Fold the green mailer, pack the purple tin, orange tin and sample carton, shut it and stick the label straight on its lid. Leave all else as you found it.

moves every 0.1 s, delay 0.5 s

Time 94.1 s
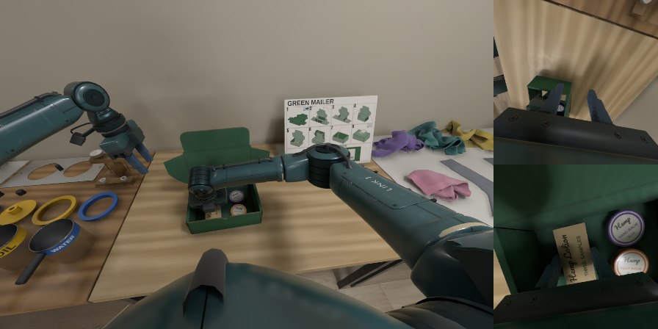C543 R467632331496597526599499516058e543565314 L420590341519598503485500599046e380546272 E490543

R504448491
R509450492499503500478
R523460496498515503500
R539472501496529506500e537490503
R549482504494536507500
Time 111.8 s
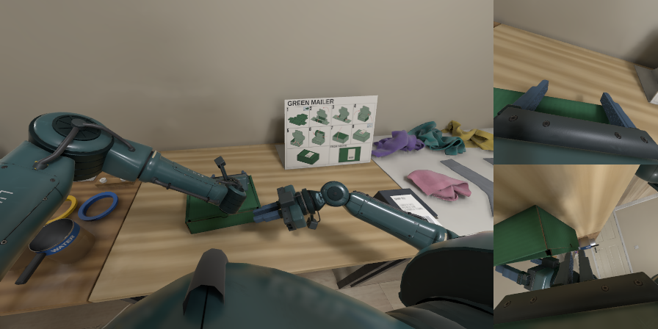C543 R508609307410543499501500400021e616580261 L480615356485545588599500516100e431543299 E490543

R515499498505500500500e505477495 L499505500502500501500
R513499497505500499500e504484491 L499505500e501508499
R513499496504500499500e503493485
R514499497504500500500e502504477
R517498497505500500500e500513467 L499505500501500500500
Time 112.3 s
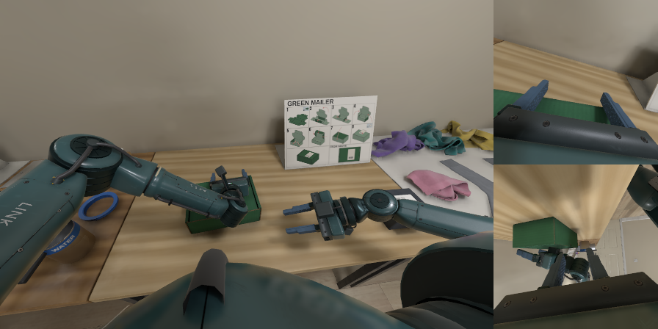C543 R525607304411545507500516401040e627558254 L480613356485533593599499516100e430549299 E490543

R530497495509501499500 L498500499489500499500
R546496491513501498500e485532423 L498493496476500497460
R556496489515501497500e473539417 L499483495469500495460
R557496488516501497500e463541431 L499482493466500494460
R557498491516501498500e459542448 L498484494465500494460
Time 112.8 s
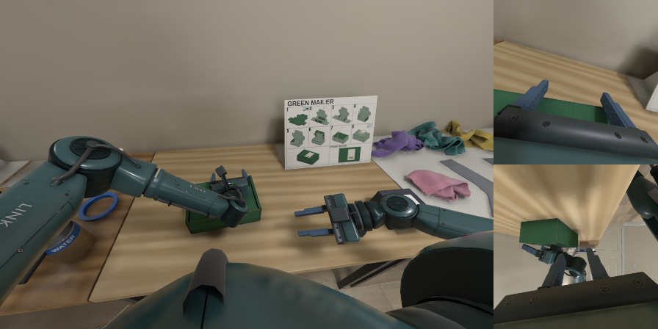C543 R534606302411545512500526403040e629554243 L480613356485533593599499516100e429549299 E490543

R557499493516501498500e460542468 L497485494465500494460
R558501496516501498500e465540485 L497484493464500494460
R557503498516501498500e477529497 L498485492466500494460
R557504501517501498500e490516505 L499490494477500496466
R557505502517501498500e499509510
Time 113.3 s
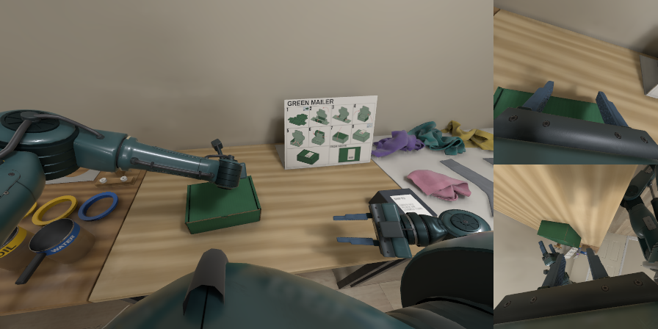C543 R559604296414545525499548412040e619569212 L479608354488574567599500517077e421537298 E490543

R557504502517501498500e504506514
R558504502516501498500e508505518 L500501499500500500500
R558504503516501498500e511503523 L500500500
R557505503516501497500e514501527
R550504503515501497500e514498527
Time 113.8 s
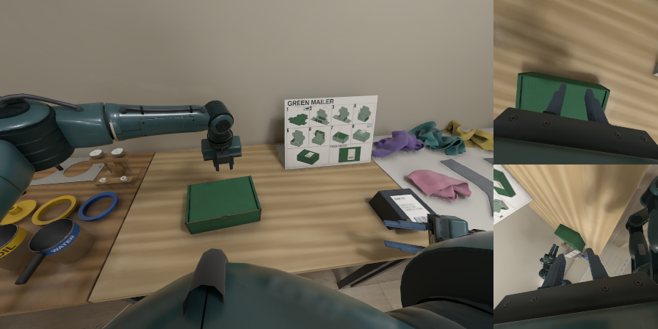C543 R589605294417538540500572430040e604585203 L478601351496598521599500517032e420533297 E490543

R543503503513501498500
R537502503511501498500e507506533
R524502503e501511529
R510501503503500500500e498508517
Re499503507
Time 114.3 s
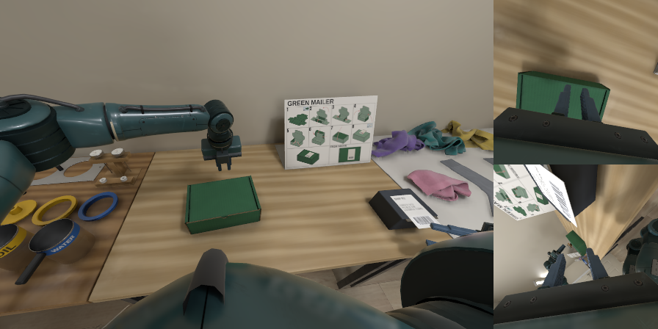C543 R619608293419529552502589454040e608587213 L478601350497598521599500517020e420533297 E490543

hold
hold
hold
hold
R501511514500503498500e493512516
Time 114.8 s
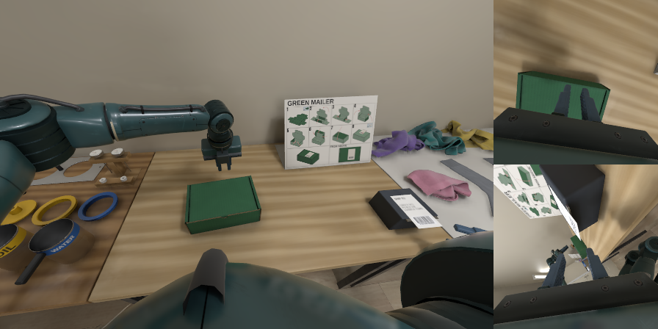C543 R632609294420523556503594466040e611589226 L478601351497598521599500517020e420533297 E490543

R501521526500505498500e484524537
R498518528e485521540
R494508522499499501500e494508527
R495502511e499501512
hold
hold
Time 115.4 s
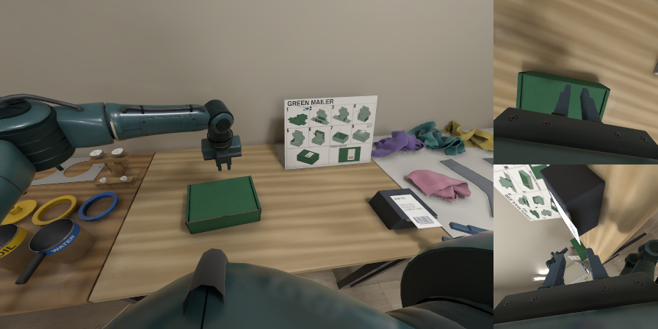C543 R633612298422524558504594466040e610591229 L478601351496598521599500517020e420533297 E490543

R500500500500500500460
hold
hold
hold
hold
hold
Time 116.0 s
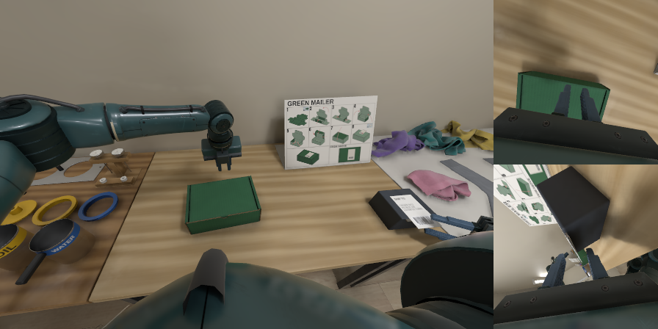C543 R631616305422524558503594465040e607596241 L478601351496598521599500517020e420533297 E490543

hold
hold
R501504499499500500500
R502493498501500500500e503498494
R502478498503499500500e506494487
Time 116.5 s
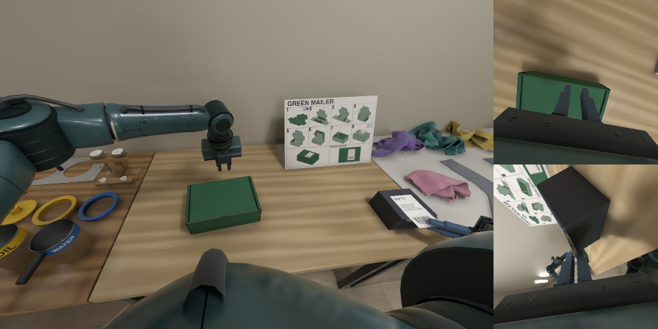C543 R631615305422523558503594466003e607596241 L478601351496598521599500517020e420533297 E490543

R501466497505499500500e508491482
R496466498505500500500e506491479
R480475501504500501500e496501477
R463483503503499501500e483513479
R452492505502499501500e474521482
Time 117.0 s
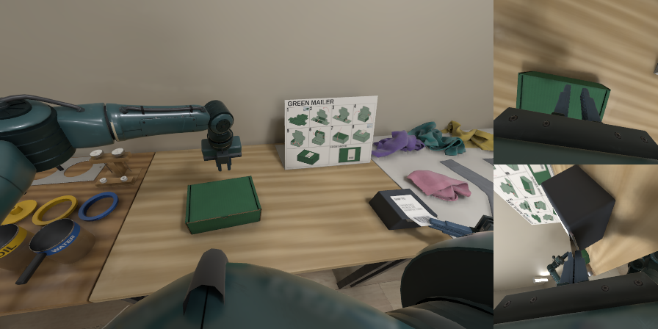C543 R631612305422521559502595469000e608595238 L478601350496598521599500517020e420533297 E490543

R447497506501499500500e470522485
R444501506501499501500e469521487
R444501507501499501500e469519488
R444501507501499501500
R444500507501498500500
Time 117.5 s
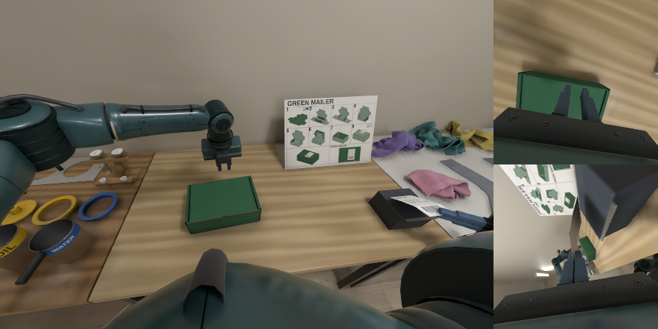C543 R621598305421517559503597475000e603598228 L478601351496598521599500517020e420533297 E490543

R445500506
R445501506
R445501506501499500500
R445500507501498500500
R445500507
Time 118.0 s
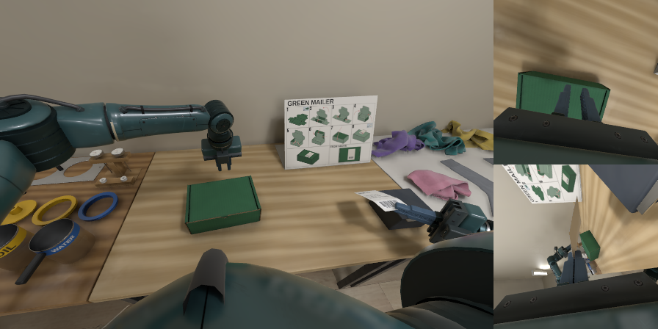C543 R595598309420516558503597476000e590606223 L478601351496598521599500517020e420533297 E490543

R445501506
R445501506501499500500
R445501506501498500500
R446500507
R446501506500499500500
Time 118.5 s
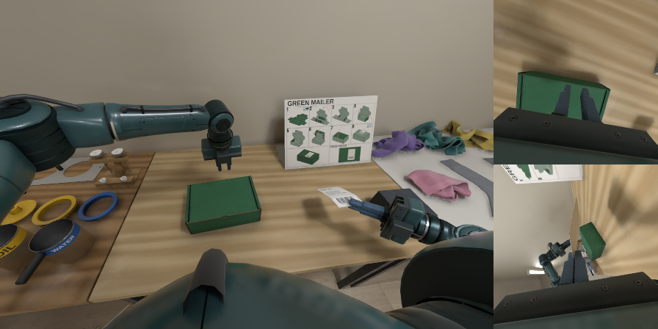C543 R566598313419516556504597477000e575611220 L478601351496598521599500517020e420533297 E490543

R445501506500499500500e481502500
R445501506500499500500e487501501
R445501507501499500500e493501503
R446501507501499500500e492501506
R446501506500498500500e493503510
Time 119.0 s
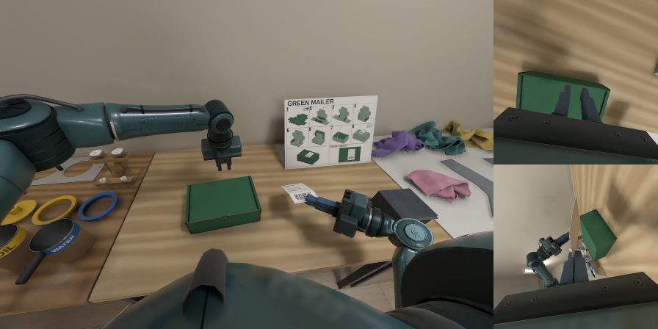C543 R537598316418515554504598478000e561614219 L478601351496598521599500517020e420533297 E490543

R445501506e493503513
R446502506500499500500e498504517
R451502506500499500500e502504520
R469502504e502503515
R487502502
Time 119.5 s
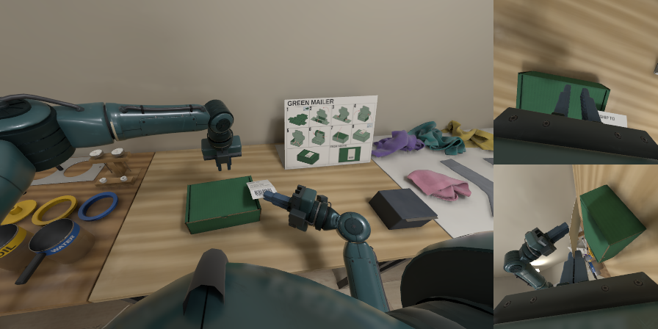C543 R508598320416514553504598480000e554615220 L478601351496598521599500517020e420533297 E490543

hold
hold
R500501500
hold
R500502500 L500501499
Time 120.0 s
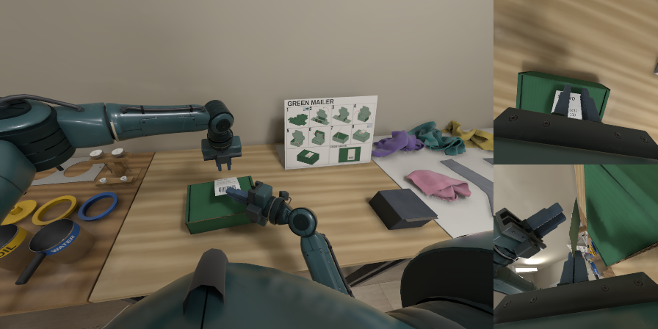C543 R483598323415514551504598480000e552617228 L478601350496598521599500517020e420533297 E490543

R500511500 L498506494496499499500
R500521501 L496512488493497499500
R500523499 L498516485
R501520497e506499493 L502519484498499500500
R502517496e504499492 L502521488
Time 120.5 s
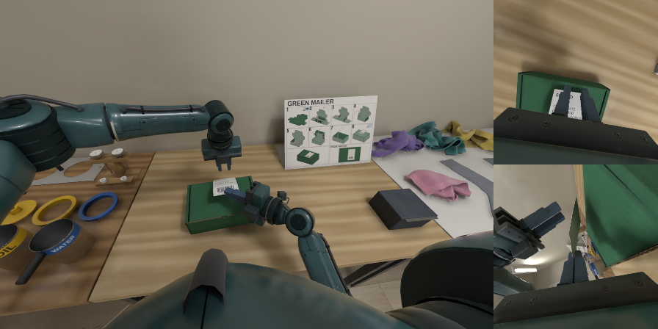C543 R483599324415514551504598480000e552617229 L478601351496598521599500517020e420533297 E490543

R502515496 L501523493
R501509498 L501521498
R500503499500500500514 L501516499
L500509500
hold
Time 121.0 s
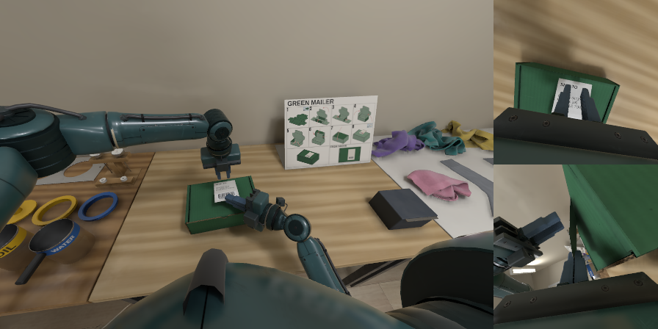C543 R482607323415514551504598480000e556617227 L477607345497599514598500520020e418536297 E490543

hold
R502500497
R512499488
R525496480 L499504500
R537490485e529491482 L499497500
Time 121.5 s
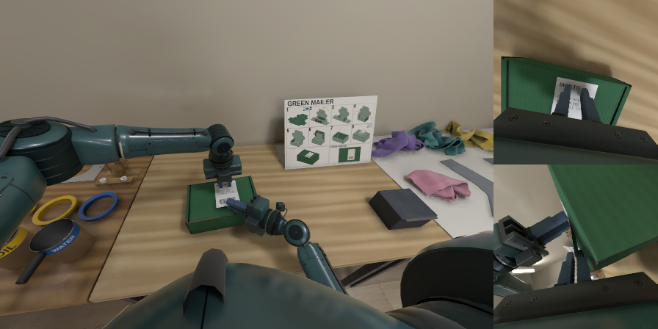C543 R483611322415514551504598480011e557616225 L478615343497599514598500520020e419540297 E490543

R545485496e532492493 L500490497
R548482504e533492500 L503490484
R550481505e533491502 L506498470
R549481505e531490502 L505509475
R546483505500500500540e528490501 L502515489
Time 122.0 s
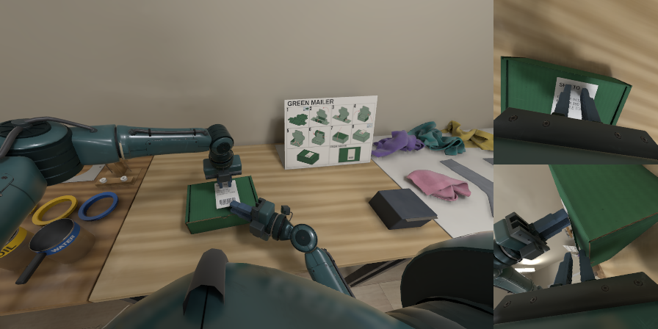C543 R488610318415514551504598480014e562615220 L478615343497599514598500520020e419540297 E490543

R528490503500500500540 L500512498
R510496501500500500540
R501500501500500500533
hold
hold
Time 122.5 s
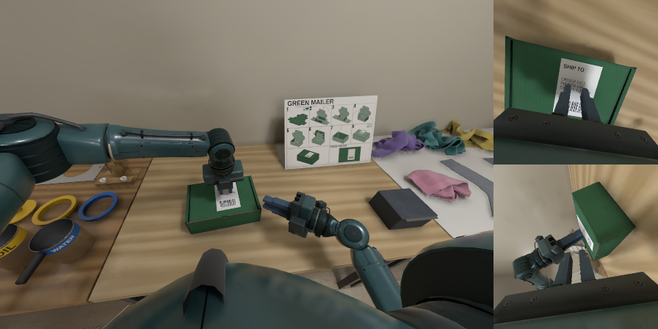C543 R516601318415514551504598480014e582609218 L479615334497599514598500520020e416539296 E490543

hold
hold
R500500501 L500505499
L500497499
L501489496
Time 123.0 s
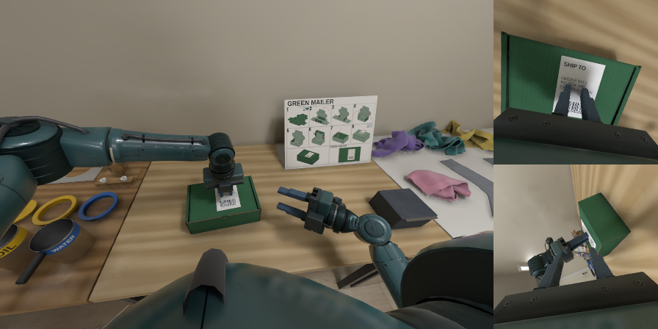C543 R521599318415515551505598480058e583608219 L479615334497599515598500520020e416539296 E490543

L503489483
L505498470
L505510476
L503516490
L501512498
L500502499
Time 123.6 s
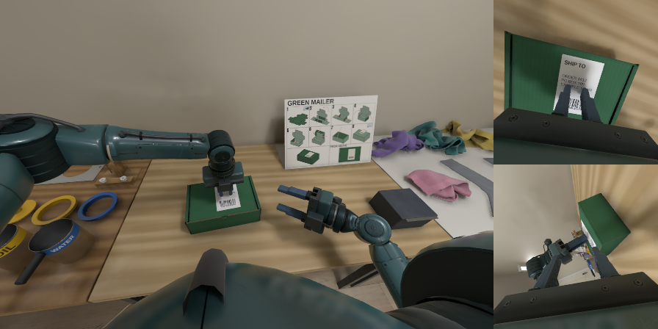C543 R521599318415515551505598480059e583608218 L480612332497599514598500520020e416538296 E490543

L499486499e498490499
L495468499499500500540e492479496
L484461498e482475491
L471468495500500500500
L462476494
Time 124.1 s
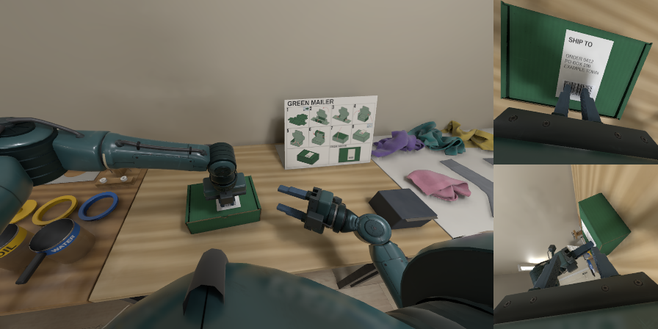C543 R521599318415515551505598480059e583608219 L481616325497599514598500520020e415539296 E490543

L457483493
L456486492
L455486493
L456487493
L459488493e471495471
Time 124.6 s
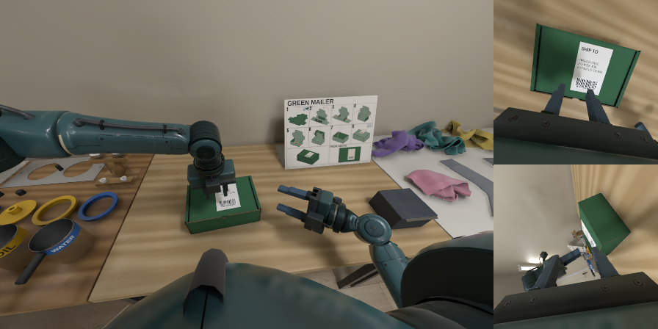C543 R521599318415515551505598480059e583608218 L473601323497599514598500520044e408530292 E490543

L474492495e483494481
L490497498
hold
hold
L500500500
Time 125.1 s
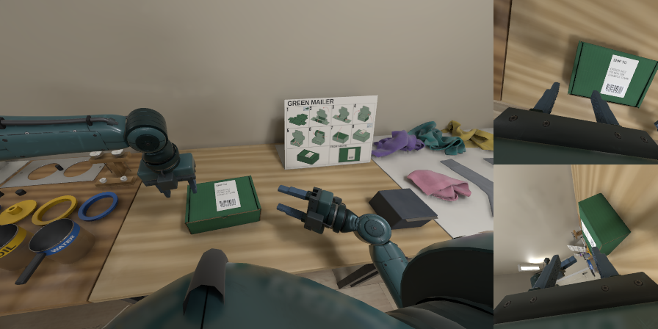C543 R521599318415515551505598480059e584608218 L448593319498599514598500520060e385527275 E490543

hold
hold
hold
hold
hold
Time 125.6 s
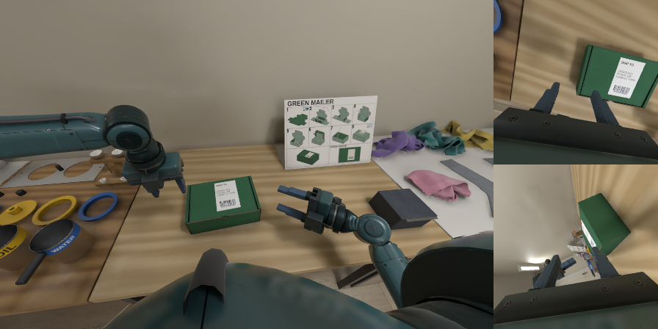C543 R521599318415515551505598480059e583608218 L445592318497599514598500520060e383526273 E490543

hold
hold
hold
hold
hold
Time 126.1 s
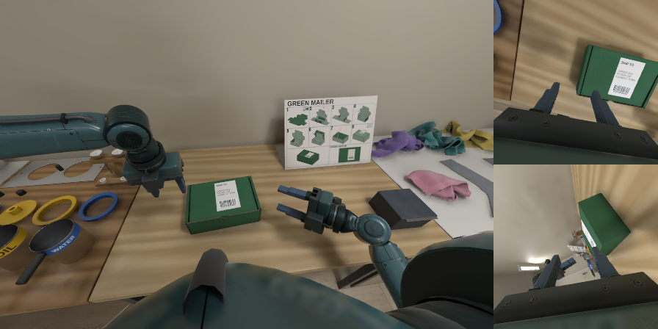C543 R521599318415515551505598480059e583608218 L445592318497599514598500520060e383526273 E490543

done
